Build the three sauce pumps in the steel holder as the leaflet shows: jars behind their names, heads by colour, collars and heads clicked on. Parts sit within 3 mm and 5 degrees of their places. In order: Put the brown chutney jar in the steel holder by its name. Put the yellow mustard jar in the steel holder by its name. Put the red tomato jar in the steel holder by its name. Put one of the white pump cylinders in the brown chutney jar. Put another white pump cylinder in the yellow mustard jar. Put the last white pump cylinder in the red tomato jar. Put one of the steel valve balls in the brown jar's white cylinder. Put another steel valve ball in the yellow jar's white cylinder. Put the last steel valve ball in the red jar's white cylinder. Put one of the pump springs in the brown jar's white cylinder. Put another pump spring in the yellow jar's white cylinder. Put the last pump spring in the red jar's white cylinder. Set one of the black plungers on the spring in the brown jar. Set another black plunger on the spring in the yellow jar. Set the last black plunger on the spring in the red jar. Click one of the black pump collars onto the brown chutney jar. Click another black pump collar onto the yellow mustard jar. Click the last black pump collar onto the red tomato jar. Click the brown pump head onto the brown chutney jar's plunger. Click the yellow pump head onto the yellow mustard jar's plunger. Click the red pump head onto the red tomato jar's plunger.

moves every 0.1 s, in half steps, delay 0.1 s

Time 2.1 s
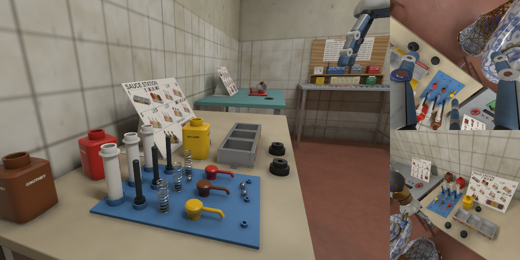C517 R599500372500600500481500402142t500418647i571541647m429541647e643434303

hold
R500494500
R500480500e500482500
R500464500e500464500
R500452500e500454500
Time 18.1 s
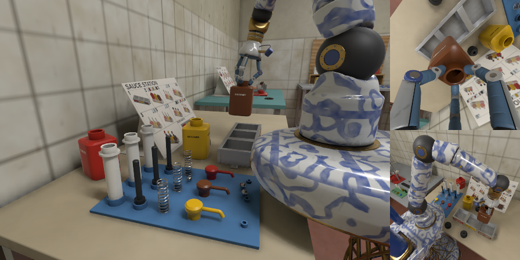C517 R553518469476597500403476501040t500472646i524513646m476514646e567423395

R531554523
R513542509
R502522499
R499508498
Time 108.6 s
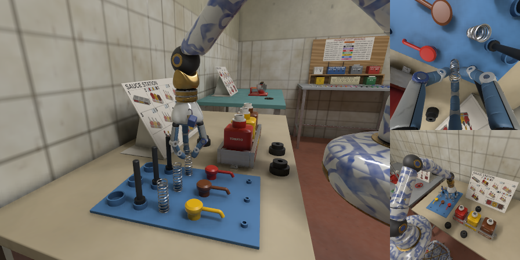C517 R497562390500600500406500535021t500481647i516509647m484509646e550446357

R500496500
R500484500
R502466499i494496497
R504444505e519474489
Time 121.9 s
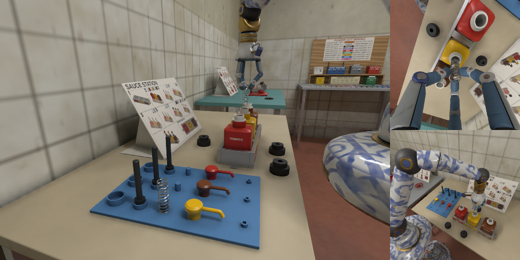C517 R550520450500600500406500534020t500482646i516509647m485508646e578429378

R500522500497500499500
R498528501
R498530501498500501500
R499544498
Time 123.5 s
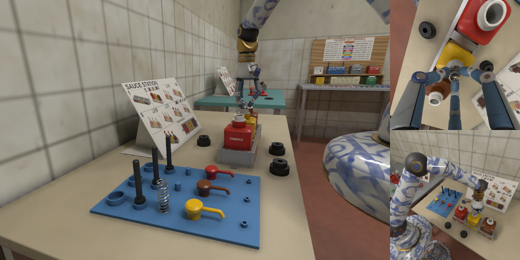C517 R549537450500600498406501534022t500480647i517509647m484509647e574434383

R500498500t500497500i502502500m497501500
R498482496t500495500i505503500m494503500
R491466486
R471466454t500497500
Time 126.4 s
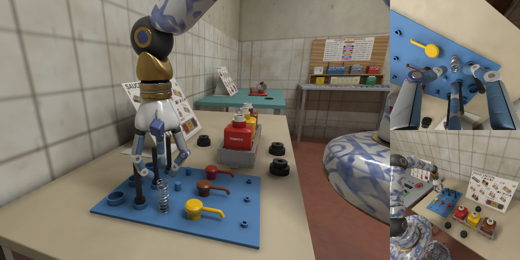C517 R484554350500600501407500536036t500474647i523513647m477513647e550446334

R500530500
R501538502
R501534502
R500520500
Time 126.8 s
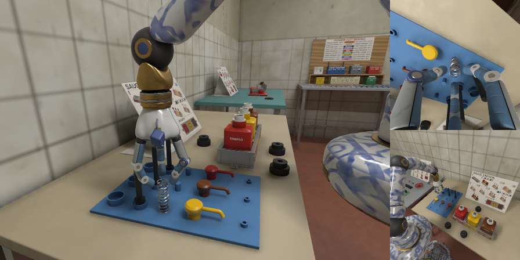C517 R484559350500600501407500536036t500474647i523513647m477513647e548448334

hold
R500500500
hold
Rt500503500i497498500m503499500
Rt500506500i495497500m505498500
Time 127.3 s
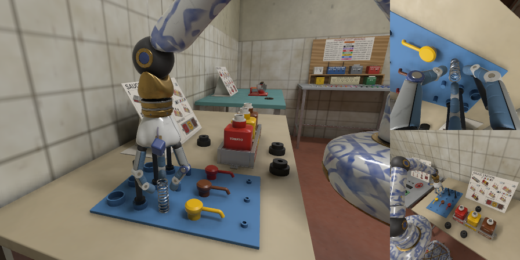C517 R484562350500600501407500536036t500474647i523513647m477513647e547449334

Ri495497500
Rt500506500i495497500m505497500
Rt500505500i495497500m505497500
Rt500506500i495497500m505497500
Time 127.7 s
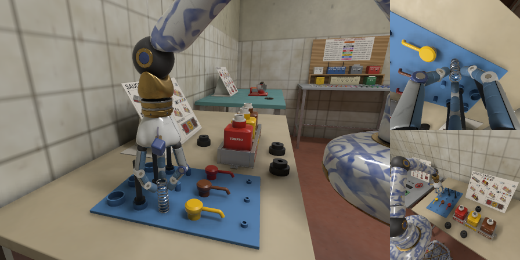C517 R484562350500600500407500536025t500480647i518510647m482510647e547449334

Rt500501499i498499499m502499499
Rt500504498i494497497m506497497
Rt500506496i491495495m508495495
R500496500t500506497i492496496
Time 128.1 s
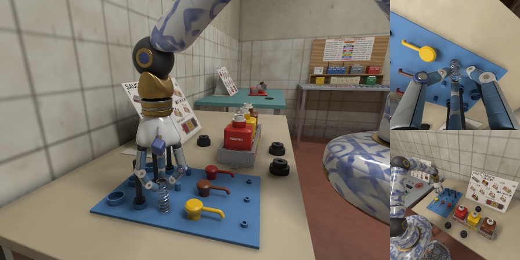C517 R484562350500600500407500536020t500483647i516509647m484509647e548449334

R500490500
R500476500m507496497
R501460502
R506436508
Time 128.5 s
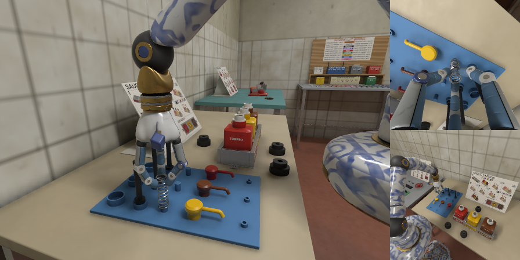C517 R484559350500600500407500536019t500483646i515509647m485509646e548448334

R514418515
R527418534
R540426552
R551436569
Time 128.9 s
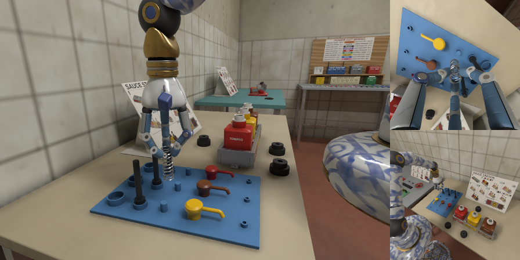C517 R488543355500600501407499536019t500483646i515509647m484509647e556440336

R558442576
R564450583
R565456586
R567460590
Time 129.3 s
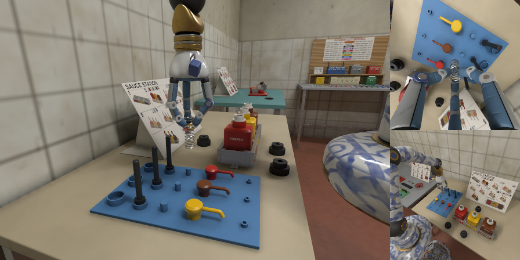C517 R500531371499600500407499536019t500483646i515509647m484509647e566430343

R568462592t500505498i494495497
R569464594
R571466593e534484524
R570468591
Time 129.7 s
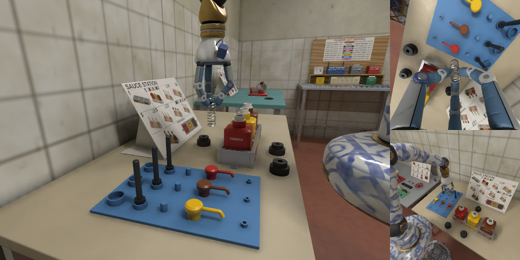C517 R515523390499600500407499536019t500483646i515508647m485509647e576424350

R569470589
R567474590
R564480589
R558490581
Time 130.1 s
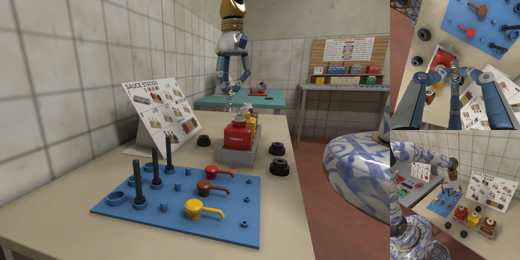C517 R529517409499600500407499536019t500483646i515508647m485509646e583421356

R551502569
R534518544
R516528519
R503520505
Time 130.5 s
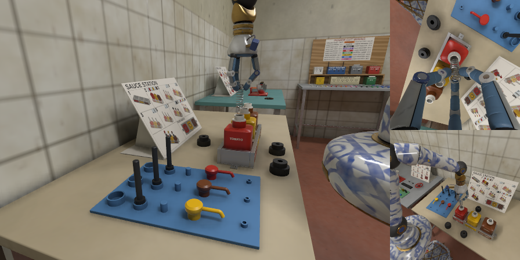C517 R539519421500600500407500536019t500483646i515508647m485509646e583421361

hold
R500500500
hold
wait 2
R501510497501500502500
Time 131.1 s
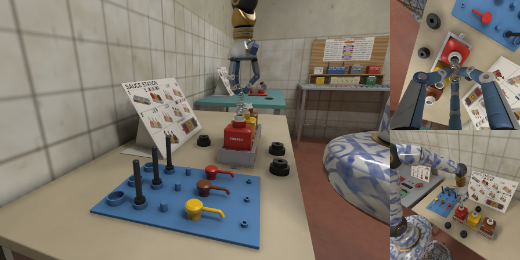C517 R539521421500600501407500536019t500483646i515508647m485509646e582422361

R503522496502500504500
R504528498502500504500
R500530500
R500544500
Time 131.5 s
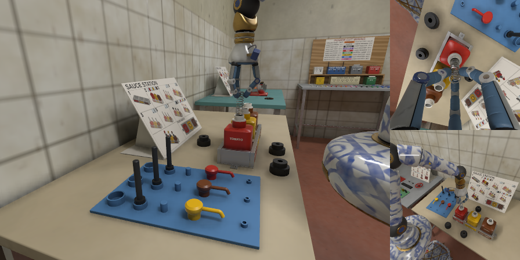C517 R539524421498600502407498536019t500483646i515508647m485509646e582422362

R500558500
R500552500
R500538500
R500518500
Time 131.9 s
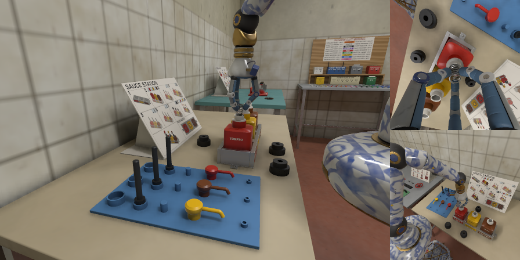C517 R539535421498600501407498536019t500483646i516508647m485509646e577425364

R500506500i493496496m506495497
hold
hold
R500498500t500503499i497498499m503498499
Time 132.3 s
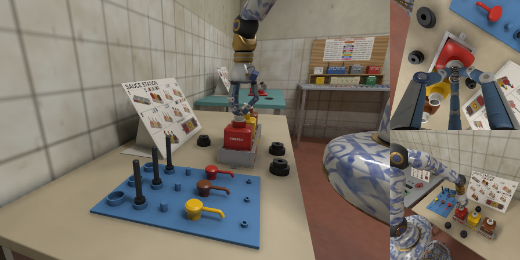C517 R539537421498600502407497536019t500483646i515508646m484508646e576426365

Rt500501500i500500501m500501500
R500498500t500499500i501500500
Rt500498500i501501500m499501500
Rt500498499i502501499m498501499
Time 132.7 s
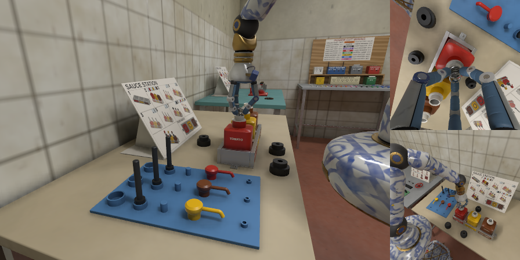C517 R539537421498600502407497536021t500482647i516509647m483510647e576426365

R500496500t500497500i503501500m497501500
R499480498t500494500i506503500m495503500
R490462494i505503500
R457460479t500496500m497502500
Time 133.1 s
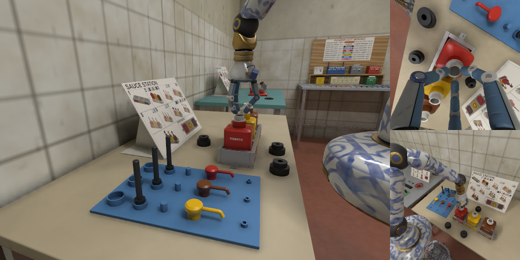C517 R539535421498600502407497536028t500478647i519510647m481511647e577425364

R420470463499498498500
R397488451e452522478
R386500446e441532477
R379508442498498501500
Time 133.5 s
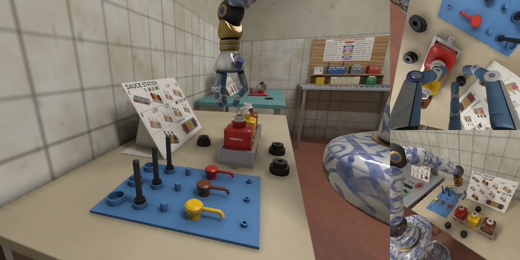C517 R524529414499600501407498536036t500474647i523513647m478513647e573426360

R379514442498498501500
R383522445500498500500
R388528447500498500500
R401536454
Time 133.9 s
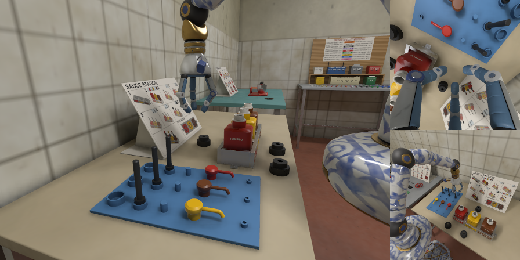C517 R499532402500600501406500535036t500474647i523513647m478513647e559436357

R421544464
R452546478
R480540492
R497524499
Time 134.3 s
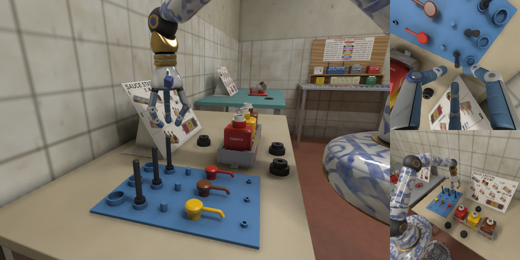C517 R483541394501600500406501534036t500474647i523513647m478513647e548448356

hold
R501500502
hold
hold
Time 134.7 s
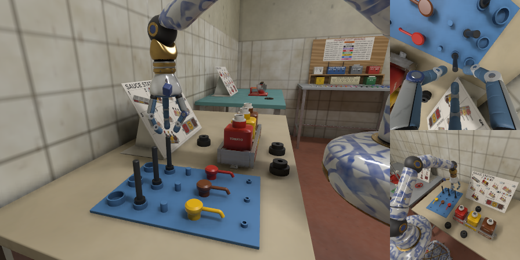C517 R482544394500600500406500534036t500474647i523513647m478513647e548449356

hold
R498512501t500505500i495498500m504498500
R499528503499498498500t500504499i495498499m505497499
R499544503t500502500i498499500m502499500
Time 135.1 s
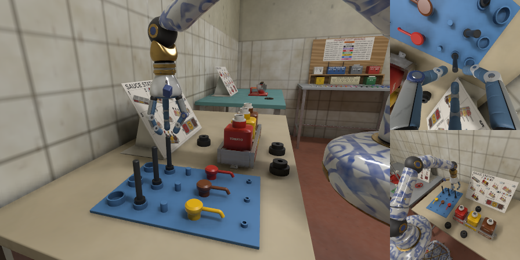C517 R482546394500600500406500534032t500477647i521512647m479512647e547449356

R498552501500500500500t500501500i499499500m502499500
R500546500t500504499i495497498m505497498
R500534500t500501500i499499500m501499500
R500518500t500504499i495497498m505497498
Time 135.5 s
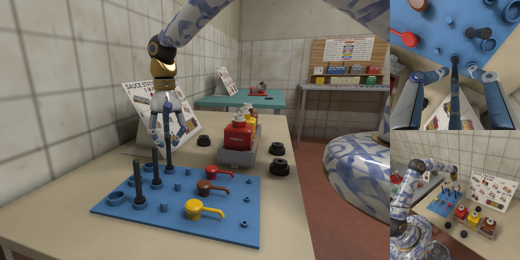C517 R482556395500600500406500534023t500480646i517510646m484509646e544454358

Rt500499501i502501501m498501501
hold
hold
Rt500502500i499499501m501499501
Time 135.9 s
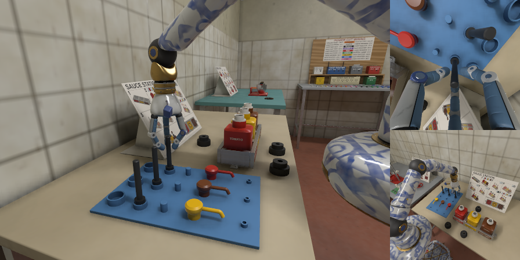C517 R482557395500600500406500534025t500479647i518510646m483510646e544455358

Rt500505500i496498500m504498500
Rt500505500
Rt500505500i495498500m505497500
Rt500505500i496498500m504498500
Rt500505500i496498500m504498500
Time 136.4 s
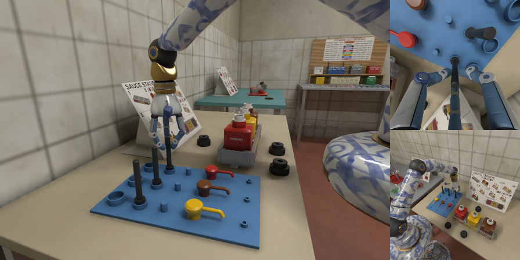C517 R482557395500600500406500534016t500485647i514508646m486508647e544455358

Rt500501500i498498500m505497500
Rt500502499i497498499m502498499
Rt500505497i493495496m506496496
Rt500508496i491495495m507496495
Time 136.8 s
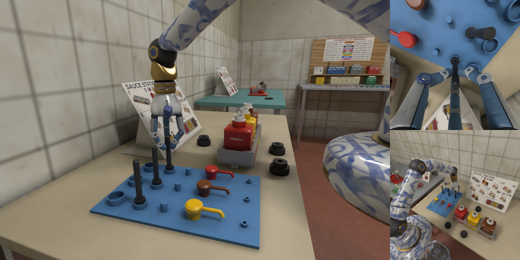C517 R482557395500600500406500534011t500486647i513507647m489506647e544455358

hold
R503496501
R503492501t500506497
R500476500
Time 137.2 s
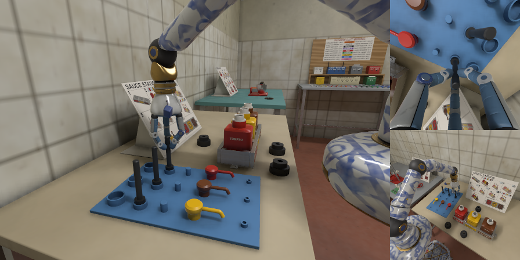C517 R482557395500600500406500534009t500488646i512507647m490506646e544455358

R502458504e509484491
R518438518
R534430535
R550432554
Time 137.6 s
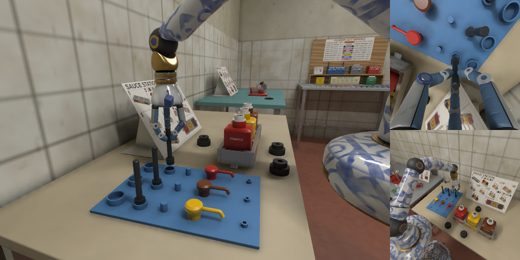C517 R484549396500600500406500534009t500488646i512507647m490506646e546451357

R563440567t500507497i491494495m508496496
R568448574t500508496i490494494m509495495
R573454578t500509496i489493494m510494495
R576458581t500507497i491494495m508495496
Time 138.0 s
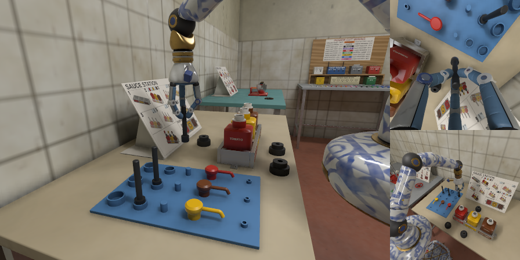C517 R496536409499600500406499534009t500488646i512507647m490506646e555441362

R577458583t500506498i493495496m506496497
R578460585t500506497
R579462587
R580464588
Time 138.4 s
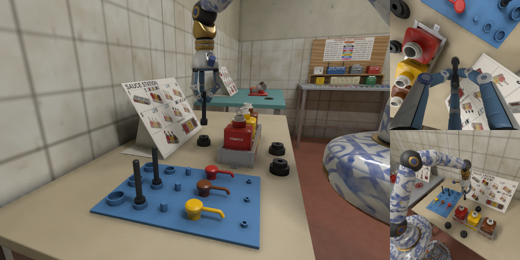C517 R512527427500600500406500533009t500488647i512507646m490506646e563436369

R581462588e523496535
R581464588
R581468586
R579470587
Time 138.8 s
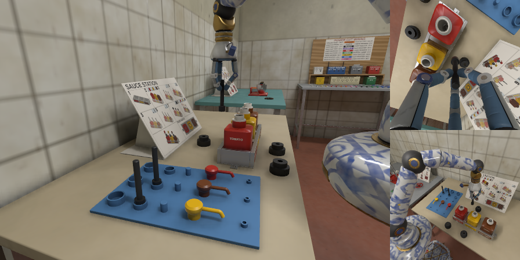C517 R529519445500600500406500533009t500488647i512507647m490506646e569434377

R578470585
R577474583
R574478582
R570488577
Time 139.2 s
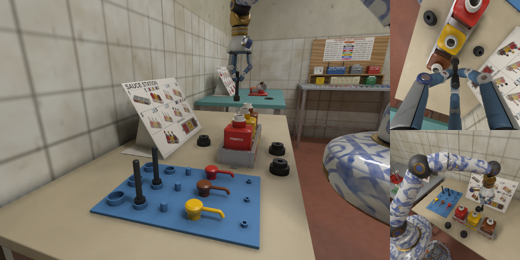C517 R546513463500600500406500533009t500488647i512507647m490506646e575437388

R560498567
R540514543t500507497i491494495m507496496
R518526520t500506497i492495496
R505520506
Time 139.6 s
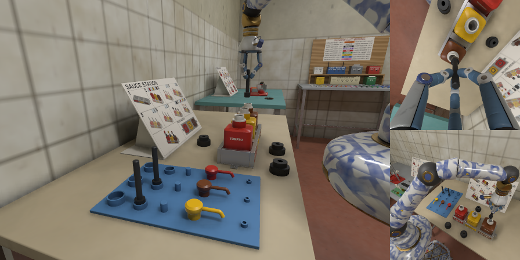C517 R559513476500600499406500533009t500488647i512507646m490506646e579442398

Rm506496497
hold
hold
hold
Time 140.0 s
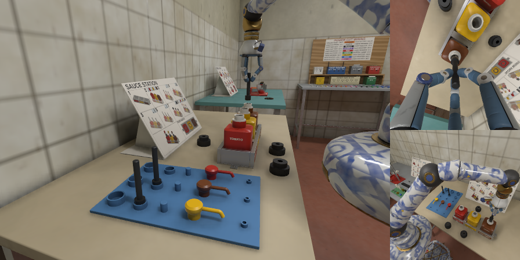C517 R559516477500600500406500533009t500488646i512507647m490506646e579442398

R503510501
R505520502
R504522503501500502500
R501522502
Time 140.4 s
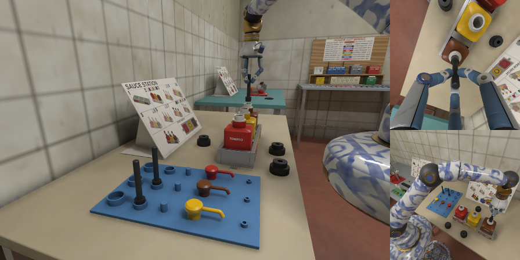C517 R560518477500600500406500533009t500488646i512507647m490506646e579443399

R500528500
R500536500
R500546500
R499552498e486516507
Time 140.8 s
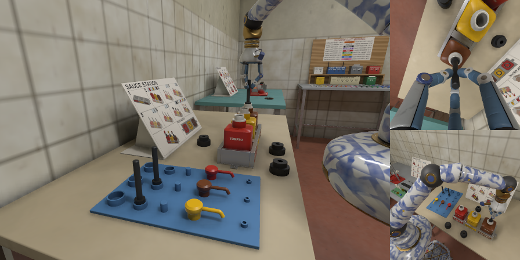C517 R560524478499600500406499533009t500488646i512507647m490506646e578444399

R498544501
R500528500500500500500
R502512499
hold
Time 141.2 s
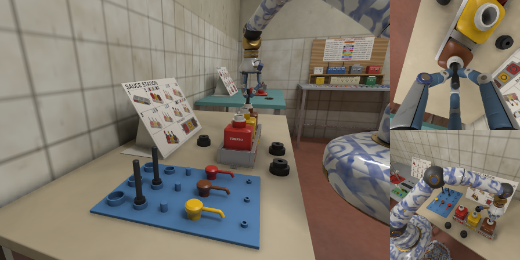C517 R560533478499600500406499533009t500488646i512507647m490506646e576446401

hold
Rt500505498i494496497m505497497
R500498500t500502499i498499499m502499499
Rt500499500i501500500m499500500
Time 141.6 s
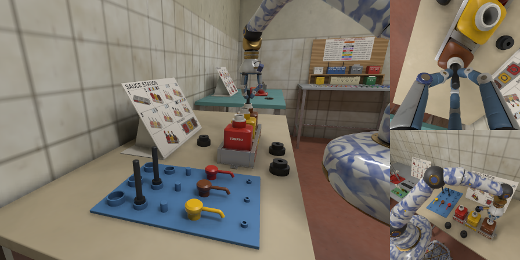C517 R560533478499600500406499534010t500488647i512507647m490506646e576446401

Rt500499500i501501500m499501500
Rt500498500i501501500m498501500
R500496500t500498500i502501500m498501500
R500480500t500494500i505502500m495503500
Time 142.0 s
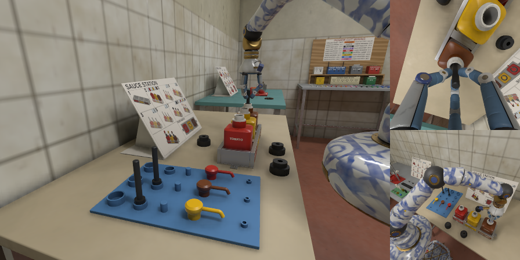C517 R560533478499600500406499534014t500485647i514508647m488507647e576446401

R498460496t500494500m494503500
R490440487i503502500m495503500
R477432471
R458454445
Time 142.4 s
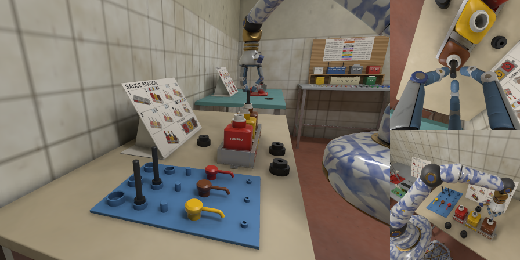C517 R558524476499600500406499533025t500479647i518510647m482510647e577444399

R439482423
R426498409
R424504405
R423510404
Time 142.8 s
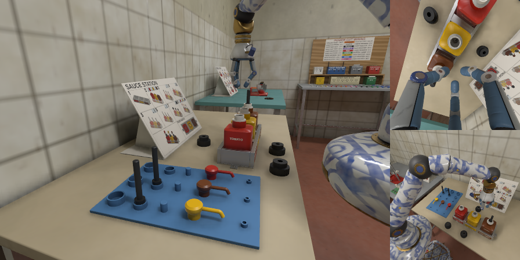C517 R545520460499600501406499533026t500479647i518510647m482510647e575436387

R422512402497502499500e476486440
R419514399
R418516397
R418518397
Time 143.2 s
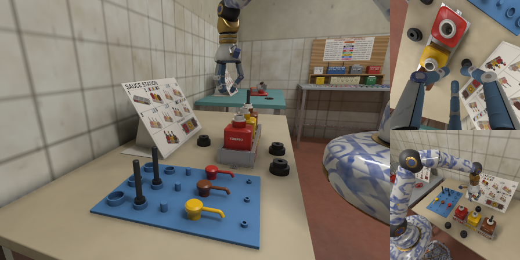C517 R528522439500600500406499534026t500479647i518511647m482510647e570433374

R417518395500500500500
R417518395
R417518395
R419520399498502501500
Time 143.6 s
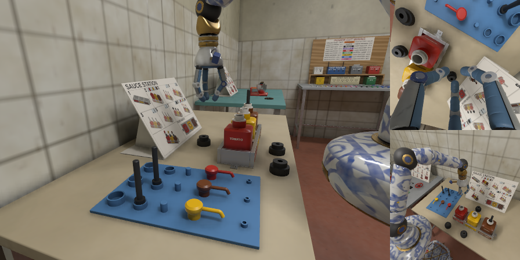C517 R511526417500600501406500535026t500479647i518511647m482510647e565433364

R420522401e463522455
R421524403
R423524404
R428526408
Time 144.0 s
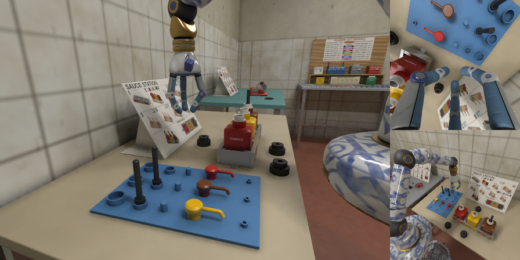C517 R493531396500600500407500536026t500479647i518511647m482510647e558437355

R429528412
R435534420
R446540433
R467540458
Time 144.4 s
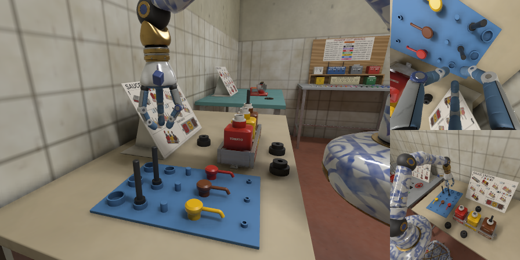C517 R479538378501600500407501536026t500479647i518511647m482510647e550445349

R485536483
R496522497
hold
hold
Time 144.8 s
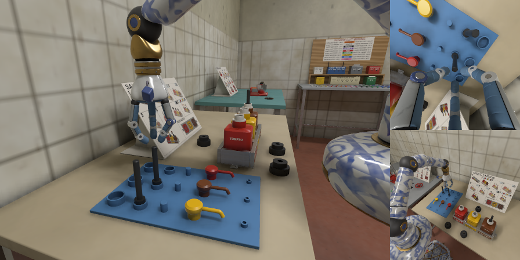C517 R476544374500600500407500536026t500479647i518511647m482510647e546450347

R501500502
hold
hold
hold
R500512500
